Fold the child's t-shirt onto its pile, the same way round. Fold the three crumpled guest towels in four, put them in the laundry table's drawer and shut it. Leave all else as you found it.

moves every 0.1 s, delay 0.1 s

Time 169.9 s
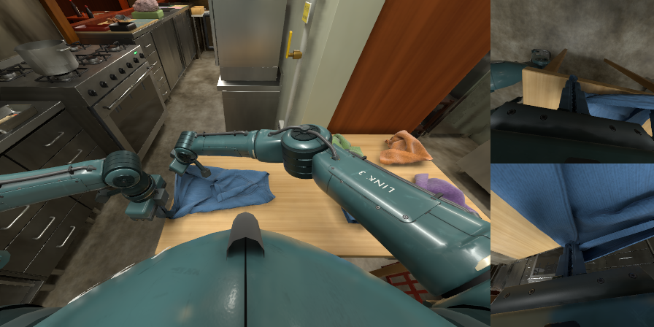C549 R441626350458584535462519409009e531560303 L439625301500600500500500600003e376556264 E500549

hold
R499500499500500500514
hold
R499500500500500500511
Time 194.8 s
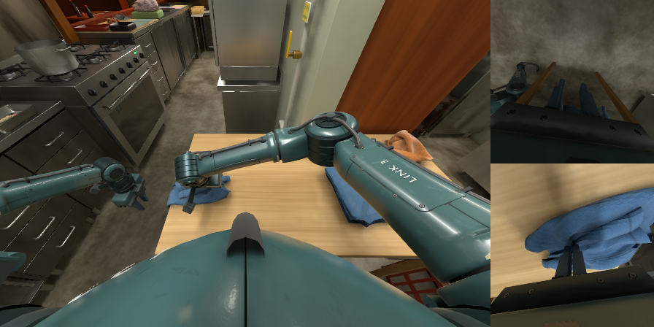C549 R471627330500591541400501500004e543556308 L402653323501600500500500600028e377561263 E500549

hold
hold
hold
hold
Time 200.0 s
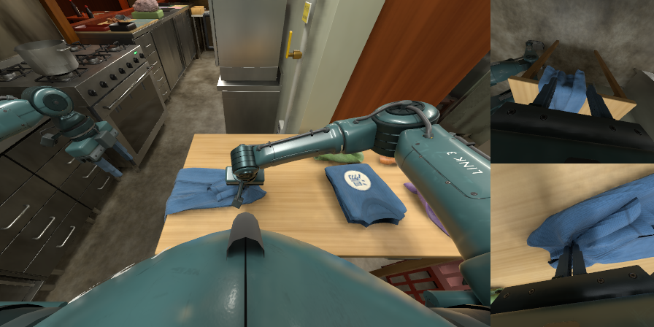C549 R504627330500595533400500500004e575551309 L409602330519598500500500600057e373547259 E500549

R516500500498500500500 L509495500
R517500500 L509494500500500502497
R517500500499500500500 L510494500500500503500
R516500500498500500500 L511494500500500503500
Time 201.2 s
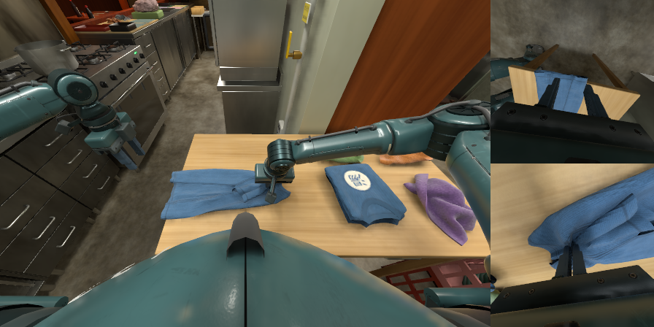C549 R525627330500597526400500500004e595548302 L423595330508600500500500600047e376547267 E500549

R514500500 L512497500500500502500
R513500500499500500500 L511497500500500502500
R513500500 L511498500500500502500
R513500500499500500500 L511498500500500502496
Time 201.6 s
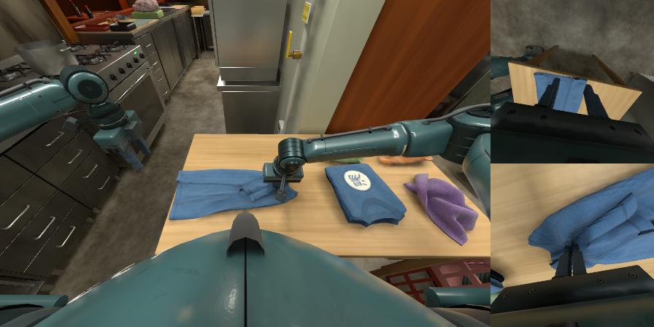C549 R531627330500597525400500500004e600547300 L428594330505600500500500600047e378547271 E500549

R512500500 L510498500500500502500
R512500500499501500500 L510499500
R511500500498501500500 L510500500499500501500
R511500500 L509499500500500502500
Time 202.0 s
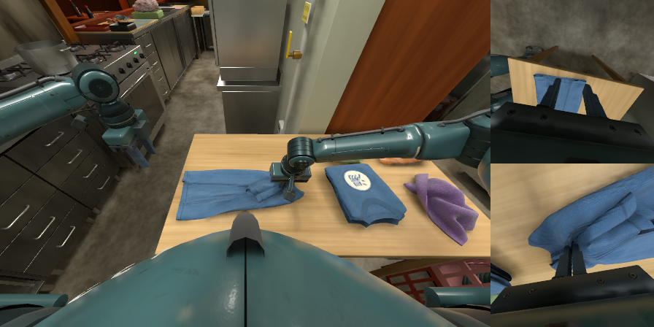C549 R537627330500597523400499500004e604547297 L432593330503600500500500600043e380547275 E500549

R510499501 L509499500500500502500
R509499500499500499500 L509500499500500501497
R508500500 L508500500500500501500
R507501500 L506500500
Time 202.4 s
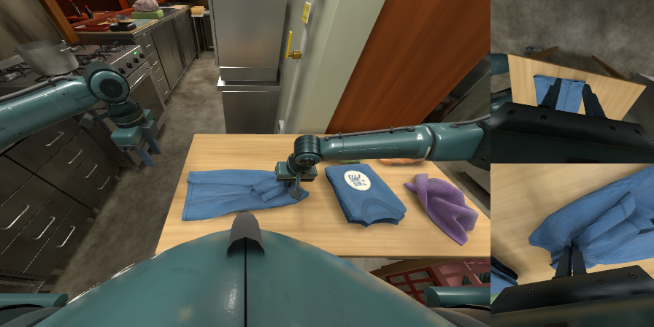C549 R541626330500598521400500500004e607546295 L436593330500600500500500600040e382547278 E500549

R504500500
L501500500
R500500500
hold
hold
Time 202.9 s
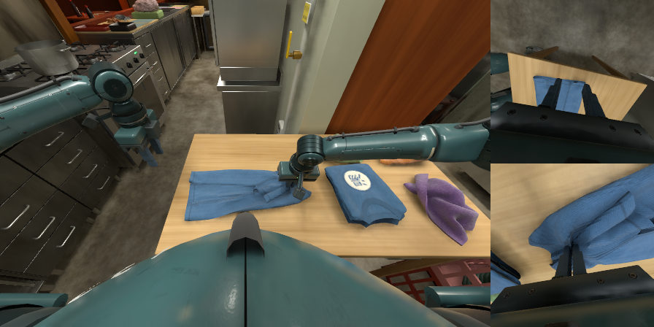C549 R542626330500598521400500500004e608546294 L437593330500600500500500600040e383547278 E500549

hold
R501500500500500501510
R502500500
R503501500
R504501500499500500511
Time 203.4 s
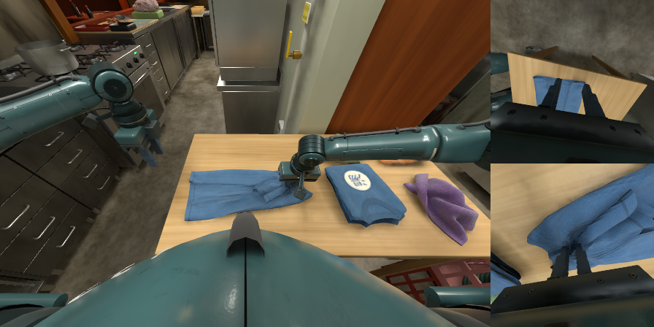C549 R542627330499598521400499500014e608547294 L437593330500600500500500600040e383547278 E500549

R504501500e500496500
R504501500500500500512
R504501500
R504501500500499500510
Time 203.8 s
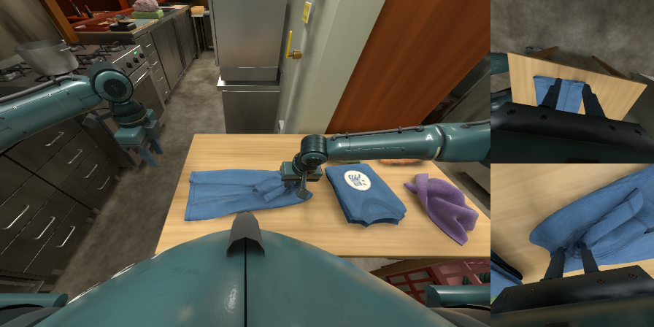C549 R544627330499598521400499500035e609545293 L437593330500600500500500600040e383547278 E500549

R504502500
R504502500500500500506
R503501500
R502500500
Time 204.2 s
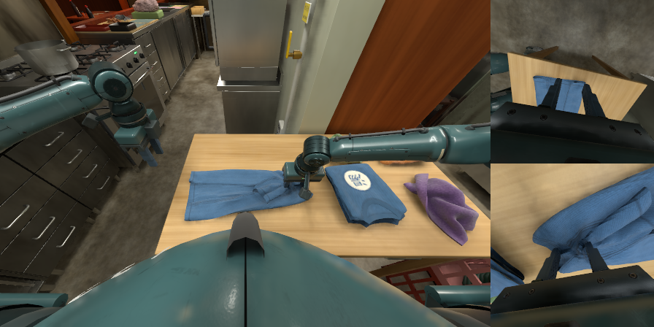C549 R546628330499598521400499499050e611546292 L437593330500600500500500600040e383547278 E500549

R502495499
R502490497
R501486496
R501484496
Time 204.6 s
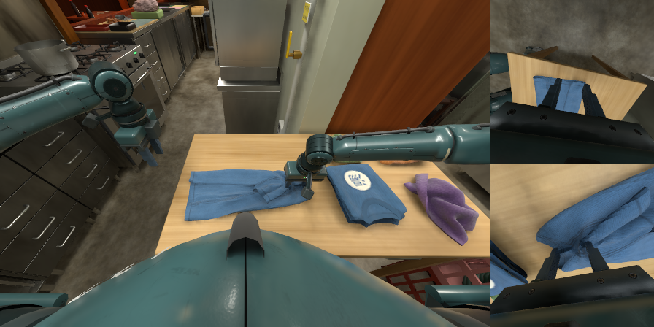C549 R547625329499598521400499499050e612544291 L437593330500600500500500600040e383547278 E500549

R502483495
R503483494500500500497
R504484493
R506484492501500500497
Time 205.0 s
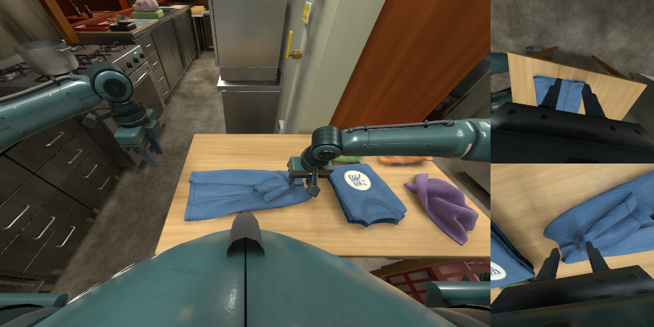C549 R548617327499598521400499499047e615541288 L437593330500600500500500600040e383547278 E500549

R508484492
R511485491501500500497
R513486490
R514487490501500500497
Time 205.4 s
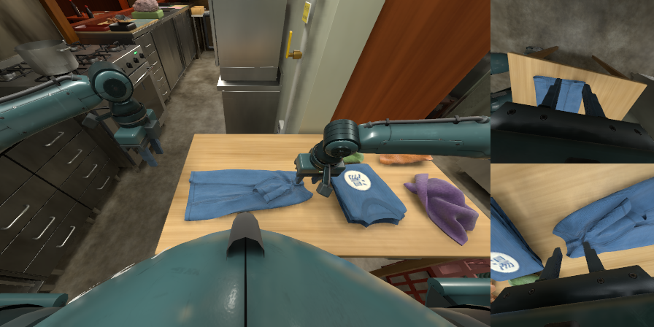C549 R552610323499597523400499499041e621538282 L437593330500600500500500600040e383547278 E500549

R515489490
R516490490501500500500e513496480
R516491490e512495480
R515493490501500500496
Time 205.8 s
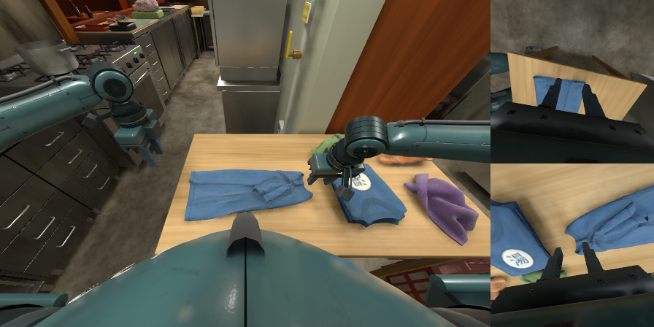C549 R559605319499597524400499499038e627536273 L437593330500600500500500600040e383547278 E500549

R514495492
R512496494
R507497496
hold
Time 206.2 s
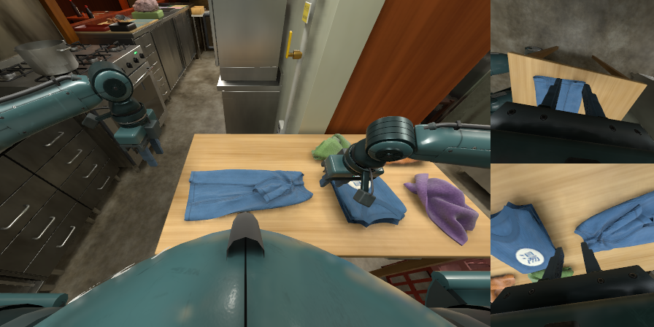C549 R564603315499597525400499499034e630537266 L437593330500600500500500600040e383547278 E500549

hold
hold
B500498500
B500493500
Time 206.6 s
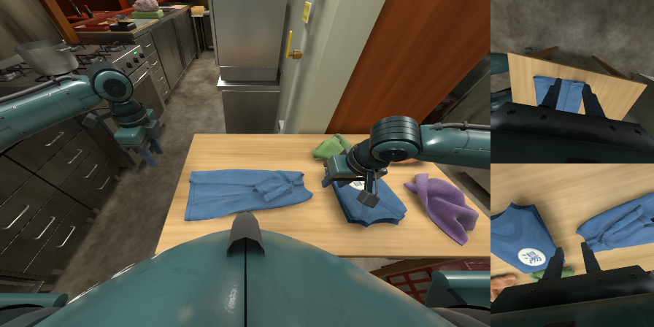C549 R565603315499597525400499499034e630537266 L437593330500600500500500600040e383547278 E500549

B500485500
B500478499
B500473499
B500470499
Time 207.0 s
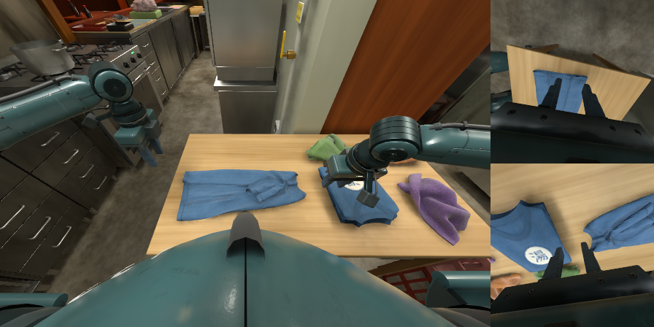C549 R565603315499597525400499499034e630537266 L437593330500600500500500600040e383547278 E500549

B500468499
B500469499
B500473499
B500478500
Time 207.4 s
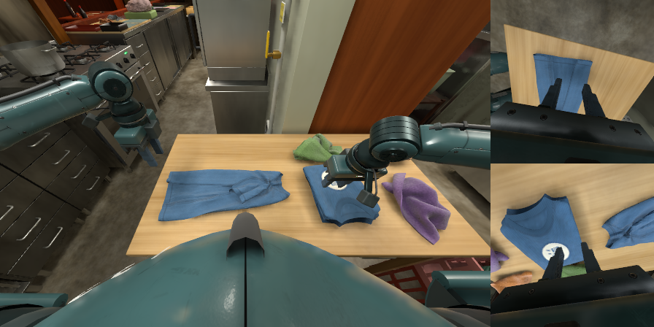C549 R565603315499597525400499499034e630537266 L437593330500600500500500600040e382547278 E500549

B500484500
B500492500
hold
L499501500500500500500
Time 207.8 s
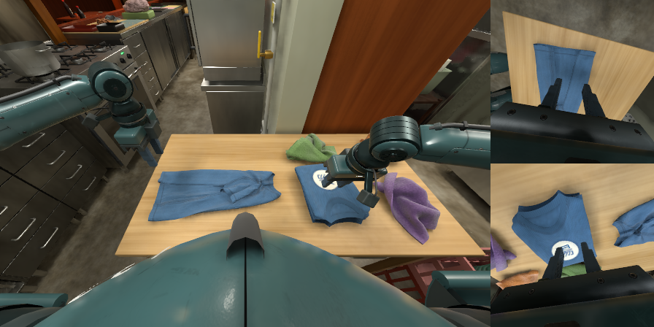C549 R565603315499597525400499499034e630537266 L437593330500600500500500600040e383547278 E500549

hold
hold
hold
hold
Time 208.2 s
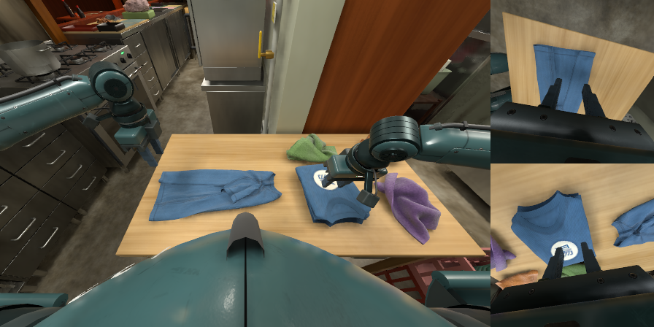C549 R565603315499597525400499499034e630537266 L437593330500600500500500600040e383547278 E500549

R494500500 L506501502500503500500
R489500500501500500500 L512502505500507500500
R486501500502499500500 L515503507500508500500
R484502500502499499500 L516504507500509500500
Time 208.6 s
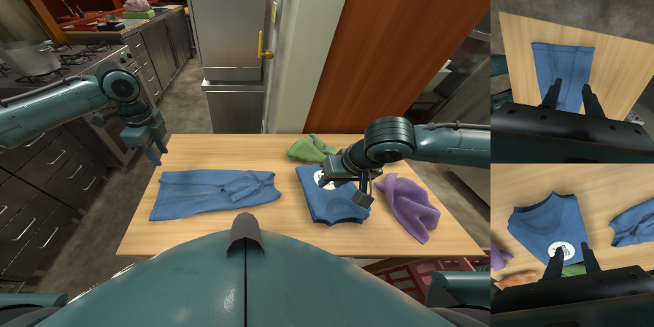C549 R561603315499596527400499499034e628537270 L441594331500600500508500600040e386548282 E500549

R483502500502499499500 L518504507500510500500
R482503500502499500500 L519504508500511500497
R481504500502499500500 L521504508500512500497
R480505501502499500500 L522505508500512500500
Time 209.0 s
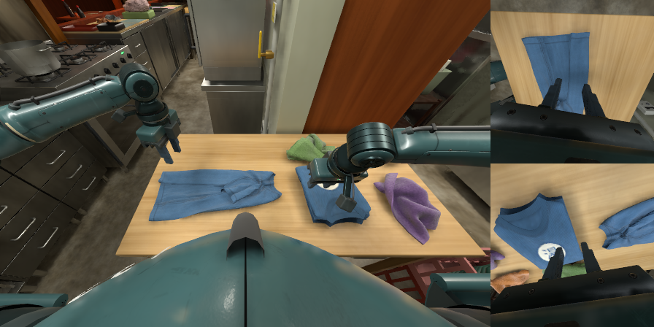C549 R552604315499596530400500497034e623537278 L450596335500600500525500597037e392549288 E500549

R480506501502499500500 L523506509500513500500
R481506502503499500500e484499519 L524506508500514500500
R481507501503499499500 L525506507500514500500
R481508501503499499500 L526507507500514499500
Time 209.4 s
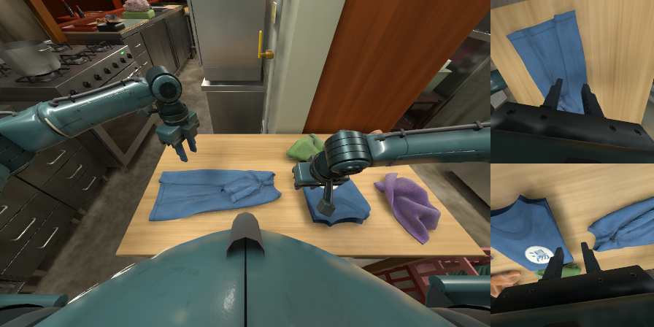C549 R544607316500594533400501496034e616537287 L461598339499600499544501590037e400551295 E500549

R481509501503499500500 L526507507501515499500
R482509502503499500500 L527507507501515500497
R484509502502499500500 L528507506500515500500e523500513
R485509502502499500500 L528508504500515500500e523500512
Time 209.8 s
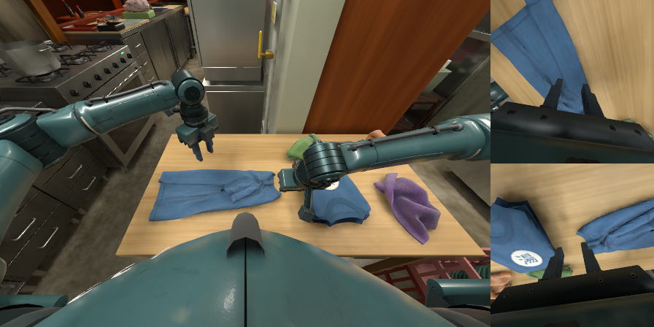C549 R536611316500593537400502495034e608540294 L473602341500600500564500577037e410552301 E500549

R486511501502499499500 L527507503500516500500e522502510
R487512502502499499500 L527507503500516499500e522503509
R488513503502499500500 L527508502500515499500
R489514503502499500500 L527508502501515500500
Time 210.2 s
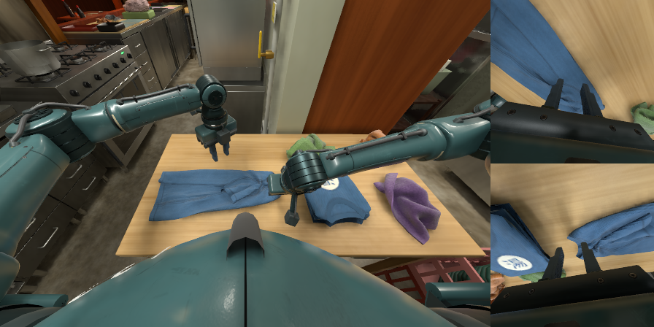C549 R530616317500592540400503493034e601544299 L485605343500600499580500560034e420553305 E500549

R491514503502499500500 L527508502501516500500
R492513502 L526508502500516500500
R493512502501499500500 L525508502500515500500
R494510502 L525508502500514500500
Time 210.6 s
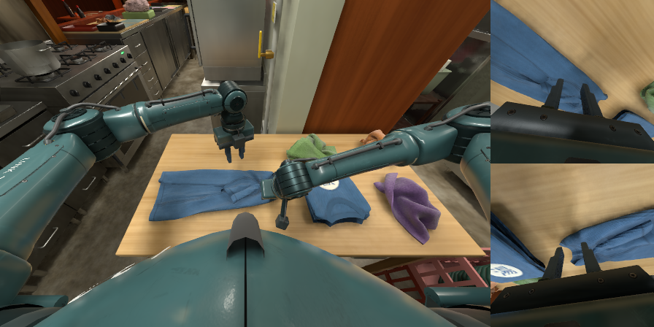C549 R526622318500591542400504492034e597548301 L496609344500600500592500539034e431555308 E500549

R497506501501499500500 L525509501500514500500
L524510501501514500500
L523510500501513499500
L523511500500512499500
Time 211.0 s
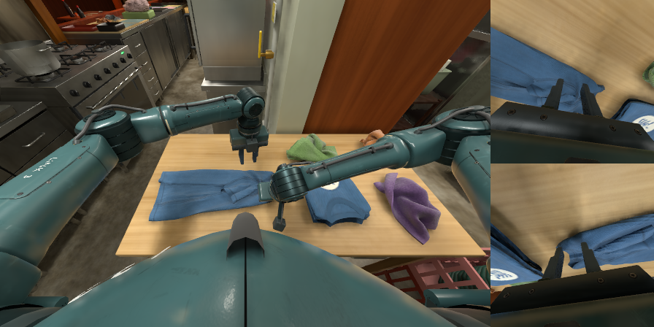C549 R525624319500591542400504491034e596549302 L507613344500600500598500518034e441556309 E500549

L522512500500508500500
L521513500500505500500
L519515499
L518516499
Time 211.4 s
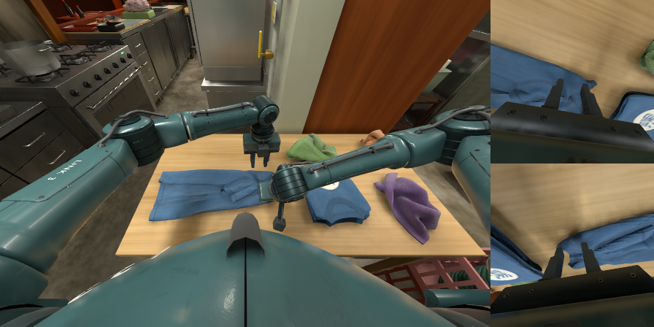C549 R525624319500591542400504491034e596549302 L516619344500600500600500509034e451559308 E500549

L517516499
L515514499e516503497
L508508499
L502502500
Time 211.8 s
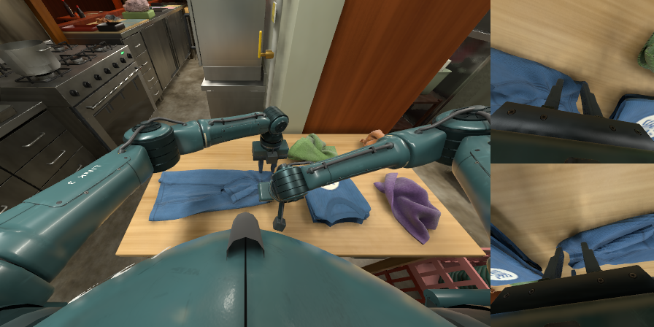C549 R525624319500591542400504491034e596549302 L522625344500600500600500509034e458561307 E500549

hold
hold
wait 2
R500501503 L501502498
R500502505 L501503496
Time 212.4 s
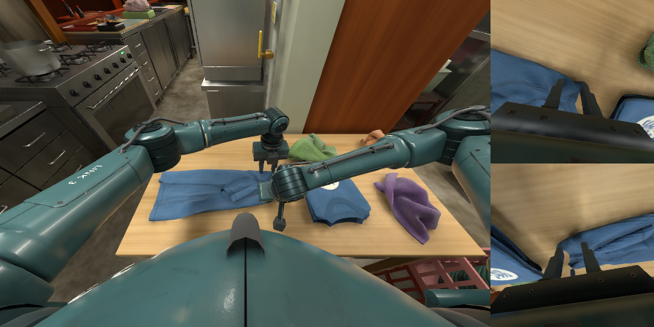C549 R525624319500591542400504491034e596549302 L523625343500600500600500509034e457561307 E500549

R500503504 L501504497
R500503503 L500504499
R500503502 L500504500
R500502501 L500503500
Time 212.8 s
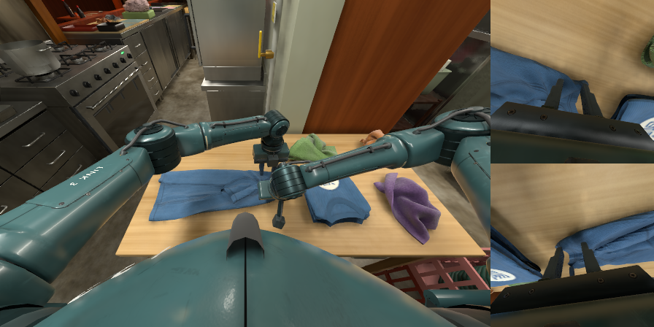C549 R525625321500591542400504491034e596550302 L523627343500600500600500509034e457562307 E500549

R500502501 L500503500
R500503501 L500504500
R500503501 L500504500
R500503501 L500504500
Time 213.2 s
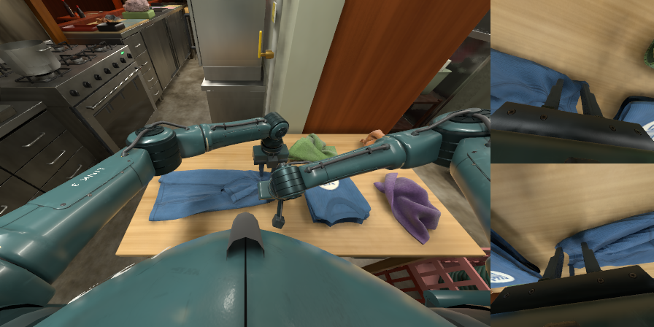C549 R525626321500591542400504491034e596551302 L523628343500600500600500509034e458563307 E500549

R500503501 L500504500
R500503501 L500504500
R500502501 L500504500
R500502501
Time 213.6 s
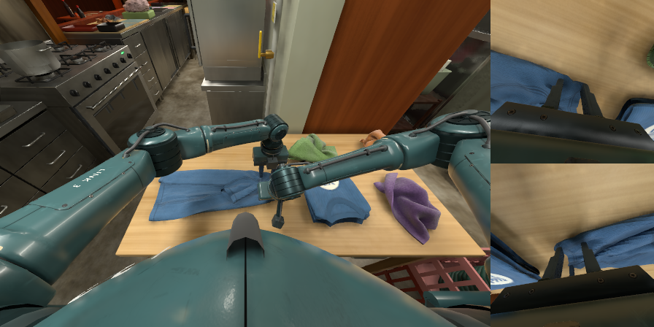C549 R525627322500591542400504491034e596551302 L523630343500600500600500509034e458564307 E500549

R500502501 L500503500
R500502501
R500502501
R500502501 L500504500
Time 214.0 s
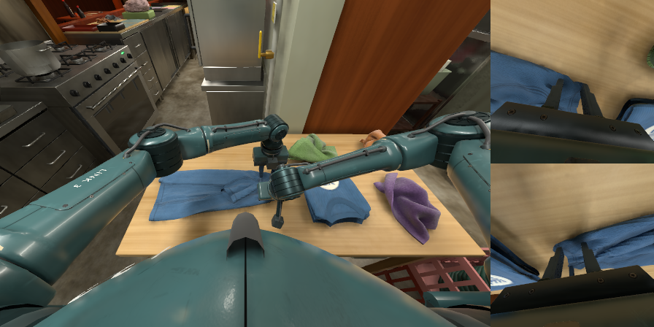C549 R525628322500591542400504491034e595552302 L523630343500600500600500509034e458564307 E500549

R500502501
hold
R500502502
L500503500
hold
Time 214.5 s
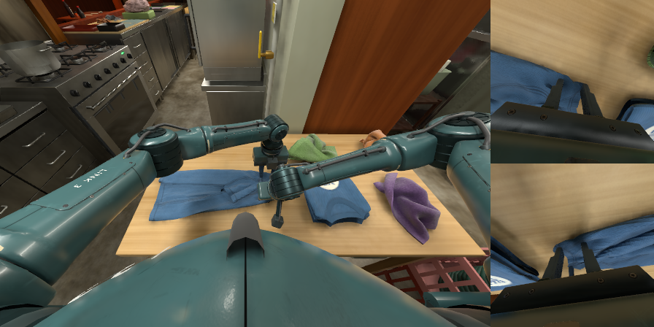C549 R525628322499591543400503491034e595552302 L523630343500600500600500509034e458564307 E500549

R500503501
L500504500
R501502501500500500497 L500504500500500500497
R500503501
R499503501500500499497 L499504500500500499495
L498503500
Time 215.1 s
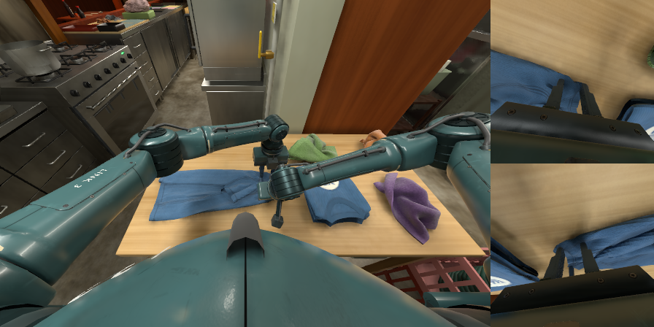C549 R525628322499590543400504491028e595552302 L523630343500600500600500509028e458564307 E500549

R500503501499501500496 L498504500499500500496
R499503501 L498504500
R499503501500500499497 L499504500500500500497
R499503501500500499500 L498504500
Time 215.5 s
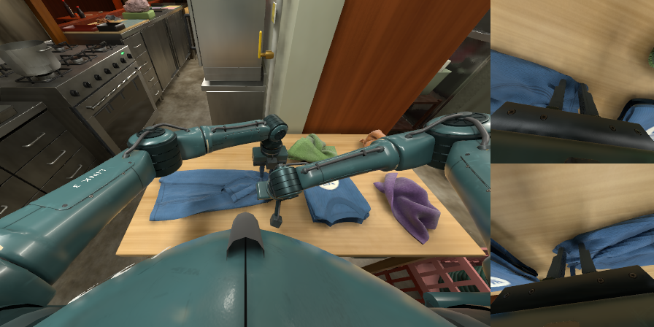C549 R524628322499591543400504491021e594552302 L522630343500600500600500509022e457564307 E500549

R500503501500500500497 L498504500500500500496
R499504501 L498504500
R500504501499500500497 L498504500500500499497
R499503501
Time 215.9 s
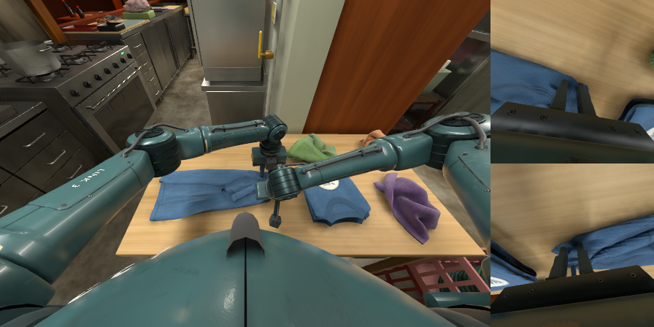C549 R523628323499591542400503491016e594552302 L521630343500600501600500509016e456564307 E500549

R500503501500501499496 L498504500499500500496
R499504501
R499504500500500500494 L498504500500499500494
R499503500499500500494 L497504500500499500494
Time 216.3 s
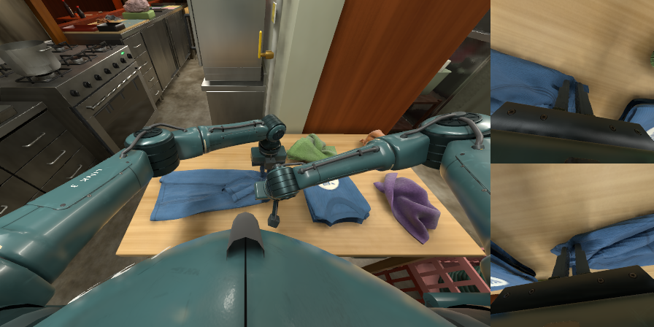C549 R523628323499590543400503491005e593553303 L521630343500600500600500509005e456564307 E500549

hold
R500504500 L498504501
hold
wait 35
R501504500500500500497 L498505501500500500497
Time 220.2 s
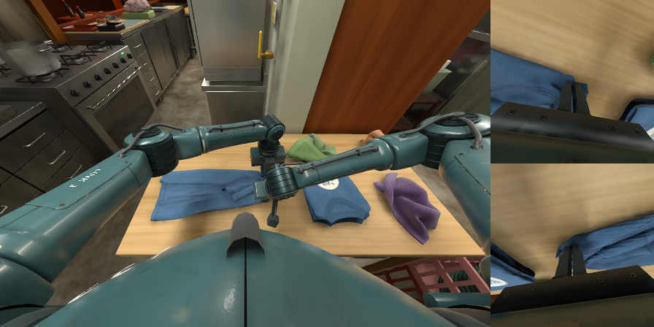C549 R523628323500591542400504491004e593553303 L521630343500600500600500510005e455564307 E500549

hold
hold
R500503500 L499504501
R499498499 L498499501
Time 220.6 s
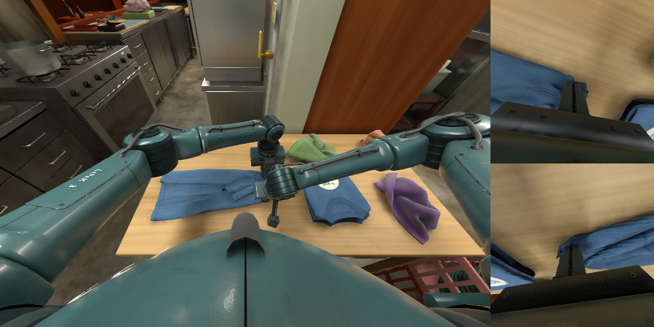C549 R523628323500590543400504491003e593553303 L521630343501600500600499509003e455564307 E500549

R498492499 L496493502500500501500
R496486499 L495487502
R495483499 L495483502
R495482498 L493481502
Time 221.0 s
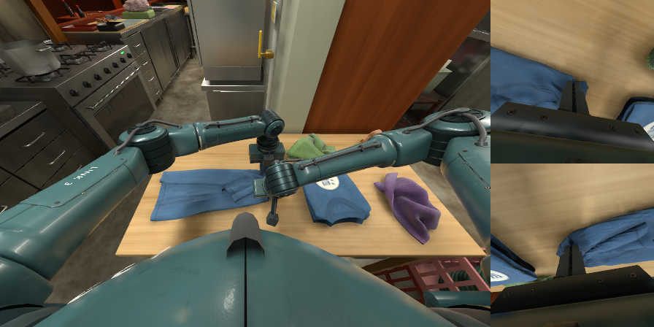C549 R521623322500591542400504492003e593550303 L519625343500600500600500509003e453561308 E500549

R493481498 L492480502499500500500
R492480498500500499500e491485505 L491480501
R490480497500500498500e488487506 L490480500500500499500
R488481497500500497500e485488507 L488481499500500498500
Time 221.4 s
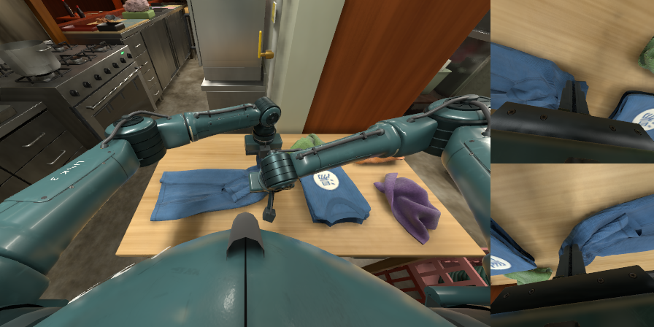C549 R518614321501590543401505491003e589546305 L515616344501600500600499509003e448558309 E500549

R487482497 L486481500500500498500
R485482497500500498500 L485482500500500498500
R484482497500500497500 L485482499500500498500
R483484497 L484484498499500498500
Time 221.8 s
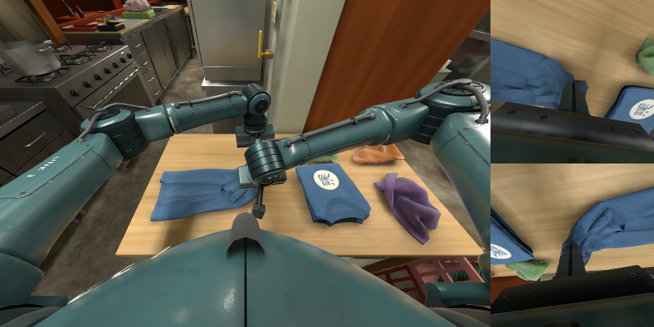C549 R511606319504590543401509491003e581541308 L508607343504600500599496509003e439555309 E500549

R483486497500500498500 L483485498499500498500
R484487498500500498500 L484486498500500498500
R484488498500500498500 L484488498500500498500
R486491498 L486491498
